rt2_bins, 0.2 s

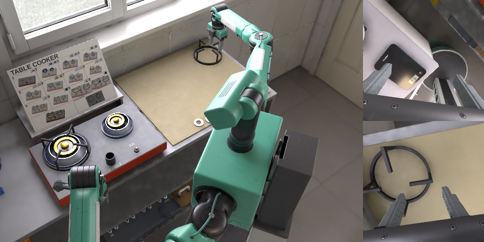R 383 -904 127, 1 1 -100, -85 53 0, 64. L 406 309 322, 0 0 -100, 0 -100 0, 110. Base. Camera -18 764 1428, 22 -63 -75, -93 -36 3

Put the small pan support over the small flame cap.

0 125 121 128 128 128 126 106 128 128 128 128 128 128 0 128 128 128
